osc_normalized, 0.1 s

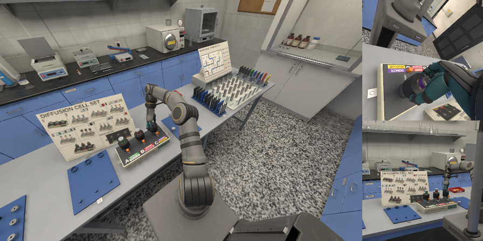R 497 -54 126, 0 0 -100, -65 76 0, 50, tips 12 8 105, 18 72 105, 4 70 106. Base. Camera 3 109 697, 54 -42 -73, -61 -79 0

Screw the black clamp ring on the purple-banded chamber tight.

[-0.003, 0.002, 0.002, -0.001, 0.000, -0.309, 0.16, 0.006, 0.032, -0.003, 0.000, -0.032, 0.000, 0.000, -0.017, 0.000, 0.000, 0.000, 0.000]
